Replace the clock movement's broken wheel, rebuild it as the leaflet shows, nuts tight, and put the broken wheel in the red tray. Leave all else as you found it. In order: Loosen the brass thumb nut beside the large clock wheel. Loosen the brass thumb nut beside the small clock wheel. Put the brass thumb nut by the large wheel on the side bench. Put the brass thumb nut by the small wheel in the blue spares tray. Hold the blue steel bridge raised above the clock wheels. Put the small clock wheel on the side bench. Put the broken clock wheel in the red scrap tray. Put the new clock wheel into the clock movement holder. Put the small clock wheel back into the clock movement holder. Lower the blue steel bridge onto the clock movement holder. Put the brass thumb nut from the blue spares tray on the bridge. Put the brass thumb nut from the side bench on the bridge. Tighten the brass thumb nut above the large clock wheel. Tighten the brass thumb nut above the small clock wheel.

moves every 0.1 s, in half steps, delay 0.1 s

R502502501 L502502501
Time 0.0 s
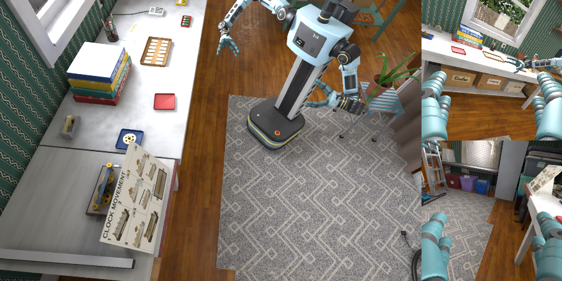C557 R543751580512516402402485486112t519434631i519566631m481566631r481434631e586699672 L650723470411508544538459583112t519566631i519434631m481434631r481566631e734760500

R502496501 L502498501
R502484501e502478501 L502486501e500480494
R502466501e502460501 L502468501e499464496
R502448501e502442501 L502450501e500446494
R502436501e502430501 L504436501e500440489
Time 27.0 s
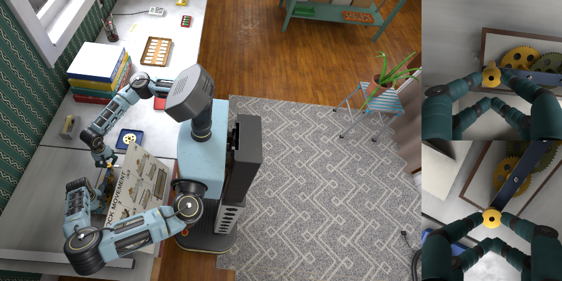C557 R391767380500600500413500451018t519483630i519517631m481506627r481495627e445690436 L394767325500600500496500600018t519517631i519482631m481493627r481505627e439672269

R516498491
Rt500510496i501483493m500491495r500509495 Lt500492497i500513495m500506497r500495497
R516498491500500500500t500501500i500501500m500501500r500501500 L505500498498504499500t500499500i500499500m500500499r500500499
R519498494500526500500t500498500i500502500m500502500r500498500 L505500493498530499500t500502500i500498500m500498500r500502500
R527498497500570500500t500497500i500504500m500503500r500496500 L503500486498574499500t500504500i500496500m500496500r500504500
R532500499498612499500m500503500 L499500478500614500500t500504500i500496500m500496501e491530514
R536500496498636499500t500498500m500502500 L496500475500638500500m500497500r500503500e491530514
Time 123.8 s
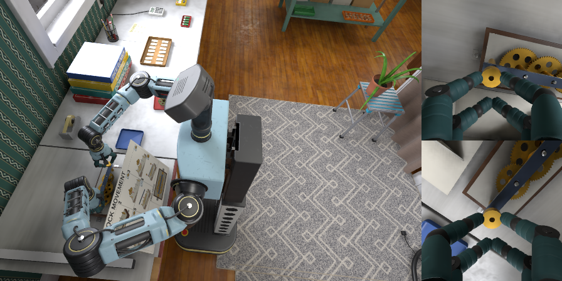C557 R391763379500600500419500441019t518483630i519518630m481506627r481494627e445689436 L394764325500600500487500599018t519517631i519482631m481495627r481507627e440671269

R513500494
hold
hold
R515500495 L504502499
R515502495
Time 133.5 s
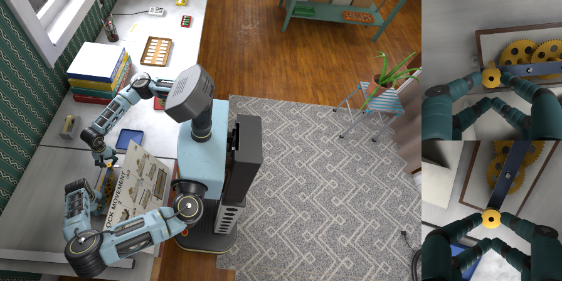C557 R393766380500600500401500486019t518482630i519517631m481505627r481493627e446691438 L394766323500600500535500594018t519517631i519482631m481493627r481505627e440674267

R532500493500646500500 L490500481499646502500e488524521
R531500490500648500500 L486500484500648500500e484532528
R529500485500648500500 L483500488500648500500e481530534
R523500483500648500500 L481500493500650500500e480532537
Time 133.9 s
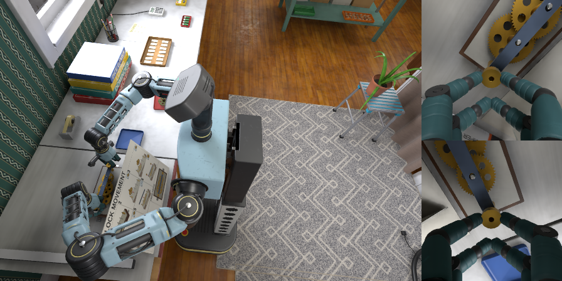C557 R396766379500600501423499564019t518482630i519517631m481505627r481493627e447692439 L391766320501600500593499538018t519517631i519482631m481493627r481505627e440675266

R520500480501648498500 L483500500500650500500e478530543
R514500478500648500500 L483500505500650500500
R511500476500648500500 L486500510500650500500
R506500477500648500500 L490500516500650500500
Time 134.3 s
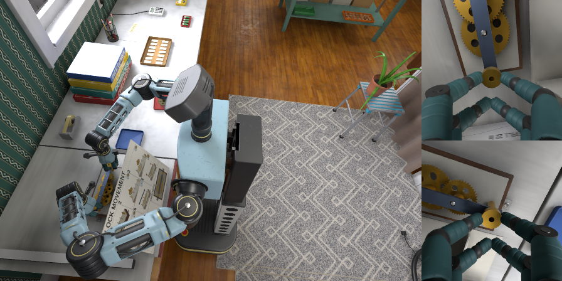C557 R398766376501600501497499600019t518483630i519517631m481505627r481493627e446693437 L388766320501600500589499455018t519517631i519482631m481493627r481505627e440677268

R502500477498646499500 L494500521500650500500e477530553
R497498478500646500500 L499500525500652500500e475528557
R495498479500646500500 L503500527500652500500e475526559
R492498480500646500500 L509500529500652500500e478528554
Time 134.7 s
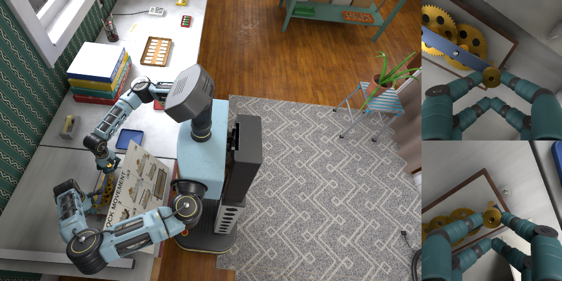C557 R397766372501600500572499569019t518483630i519517631m481505627r481493627e446695434 L385766323501600499526499403018t519517631i519482631m481493627r481505627e438678271

R491498484500646500500 L513500528500650500500e479528552
R491498488500646500500 L518500528500650500500
R492498493499644502500 L523500525500650500500
R493498495499644502500 L526500522500650500500
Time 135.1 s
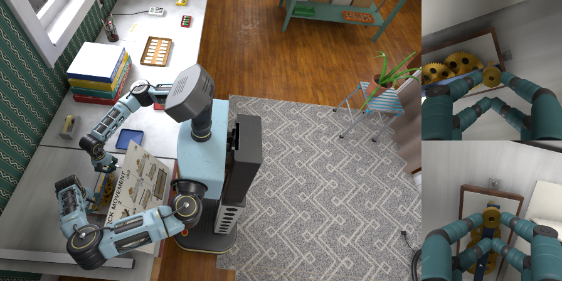C557 R393766371501600499600499492018t518483630i519517631m481505627r481493627e445697430 L385766327500600499445499416018t519517631i519483631m481493627r481505627e437679273

R494496500500644500500 L528500516498650499500e487520536
R497496503498644499500 L530500511498650499500e489518530
R502496507498644499500 L530500506498650499500e491518526
R505496508500644500500 L530500500500650500500e494518517
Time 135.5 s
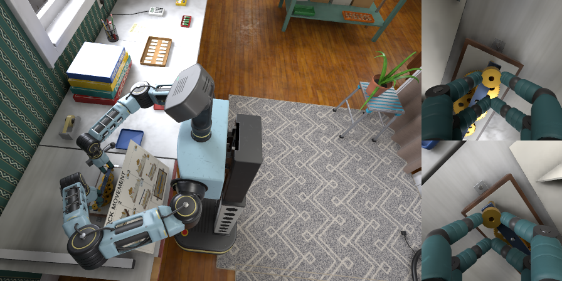C557 R389766373500600499551499414018t518483630i519517631m481505627r481493627e446698430 L389766329499600499400499496018t519517631i519482631m481493627r481505627e437680272

R510496508500634500500 L529500496500640500500e495518515
R512496507500614500500 L525500494500622500500e495516515
R516496504499588502500 L520500492498596499500
R517496500497562501500 L515500493498570499500
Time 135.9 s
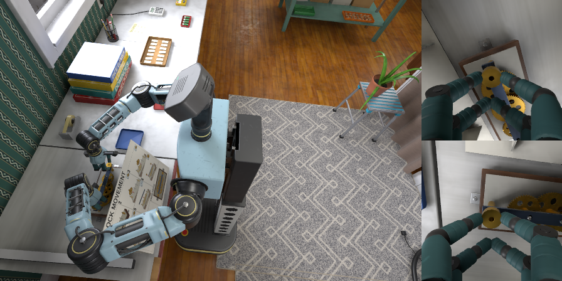C557 R389767376500600500492500400018t518483630i519517631m481505627r481493627e446699432 L392767329499600500416499554018t519517631i519482631m481493627r481505627e439679270

R517494493497538501500 L510500495498544499500
hold
R517496489
hold
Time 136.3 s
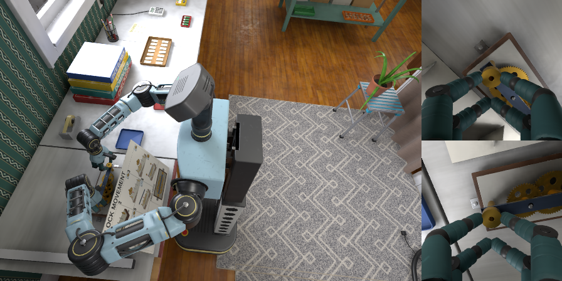C557 R389767377500600499473499404018t518483630i519517631m481505627r481493627e447699433 L393767328499600500428500569018t519517631i519482631m481493627r481505627e439680269

hold
Rt500509497i499484494m500495498r500506498 Lt500490497i501516494m500506498r500494498
R516494485499482502500t500503499i500495498m500498499r500502499 L504500499500488500500t500497499i500506498m500502499r500498499
R516494478499442502500t500499500i500501500m500501500r500499500 L499500504499448502500t500501500i500499500m500499500r500501500
R517496470499396502500t500497500i500503500m500503500r500497500 L492500505499402502500t500503500i500497500m500497500r500503500e479518548
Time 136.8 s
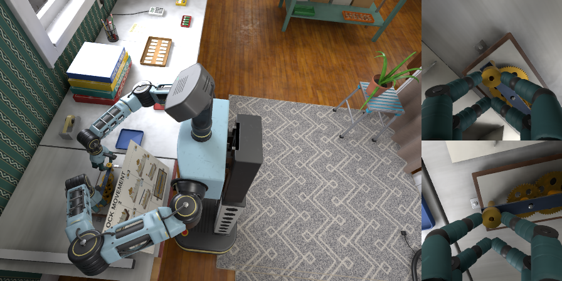C557 R389767377500600499481499402021t518482630i519519631m481506627r481493627e447699432 L393766328500600500423500564020t519518631i519481631m481492628r481506627e439680269

R519496466497360501500t500497500i500503500m500503500r500497500 L487500508499368502500t500504500i500496500m500496500r500504500e480516550
R523496466497346501500 L483500505500352500500e479516552
R527494467497342501500 L484498503500348500500e479520552
R532496471499342502500t500501500m500507502r500494502 L484500496498348499500m500494502r500507502e483524547
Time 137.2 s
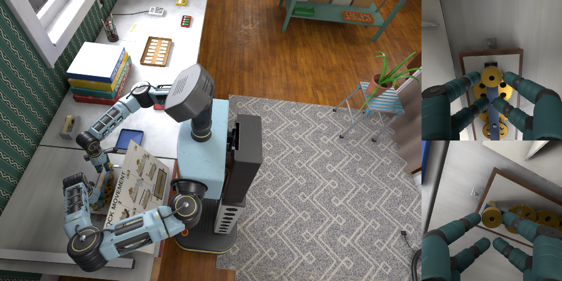C557 R389767373500600499555499417027t518479630i519521631m481509627r481490627e446698430 L389767329500600500400500491028t519522631i519478631m481489628r481510627e438679272

R534496476499342502500t500500501m500510503r500491503 L488500491498348499500m500492503r500509503e484520543
R536496481499342502500m500510503r500491503 L491500488498348499500m500492503r500510503
R538498488499342502500 L497500484499348502500i500501500m500494502
R538498495500344500500r500496501 L500500481497350501500m500496501r500505501e489518530
